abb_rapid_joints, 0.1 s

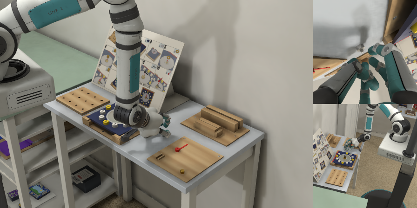R joints 28 62 122 -47 -53 -3, 546 -89 40, 72 28 -64, 60 23 77, 25, tips 0 28 100, 23 -8 146, 10 13 147, -10 14 146, -23 -7 147. Torso joints 787. Base. Camera -260 -1207 923, 50 71 -49, 81 -58 -1
MoveAbsJ [27.6,61.7,121.7,-46.9,-52.5,-2.9], vmax, fine, tool0;
g_MoveTo 24.9;
Set_thumb [0.0,27.6,100.4];
Set_index [23.2,-7.6,146.4];
Set_middle [9.9,13.4,146.6];
Set_ring [-9.9,13.9,146.3];
Set_little [-23.3,-7.3,147.0];
Set_torso [787.2];
Set_base [0.0,0.0,0.0];

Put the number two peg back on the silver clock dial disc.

MoveAbsJ [27.5,62.1,121.3,-46.8,-52.5,-2.9], vmax, fine, tool0;
g_MoveTo 24.8;
Set_thumb [0.0,28.4,99.5];
Set_index [22.8,-7.4,147.0];
Set_middle [10.0,13.4,146.5];
Set_ring [-10.0,14.2,146.3];
Set_little [-23.0,-7.3,147.0];
Set_base [0.0,-0.1,0.0];
